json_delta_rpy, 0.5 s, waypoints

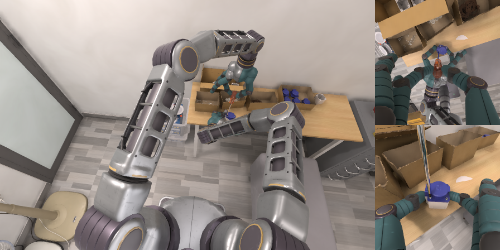R 804 -197 35, 72 -48 -50, -54 -84 3, 57, tips 0 -45 223, 37 134 229, 0 40 224, -37 125 232. L 807 -176 294, 3 1 -100, -33 -94 -2, 19, tips 0 25 231, 37 -124 233, 0 -21 233, -37 -124 232. Camera 45 6 1167, 51 6 -86, 12 -99 0

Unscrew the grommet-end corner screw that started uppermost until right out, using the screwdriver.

{"right": {"position": {"x": -0.1, "y": 0.0, "z": 0.2}, "grip": 0.21, "thumb": {"thumb_x": 0.0, "thumb_y": 15.4, "thumb_z": -4.7}, "index": {"index_x": 0.0, "index_y": 8.1, "index_z": -5.6}, "middle": {"middle_x": 0.0, "middle_y": -22.0, "middle_z": -8.0}, "ring": {"ring_x": 0.0, "ring_y": -0.3, "ring_z": 0.1}}, "left": {"position": {"x": -0.2, "y": 0.4, "z": -7.0}, "rotation": {"roll": 0.1, "pitch": 0.1, "yaw": 16.4}, "grip": 0.02, "thumb": {"thumb_x": 0.0, "thumb_y": -16.5, "thumb_z": -6.0}, "middle": {"middle_x": 0.0, "middle_y": 26.9, "middle_z": -10.9}, "ring": {"ring_x": 0.0, "ring_y": 0.1, "ring_z": 0.0}}}
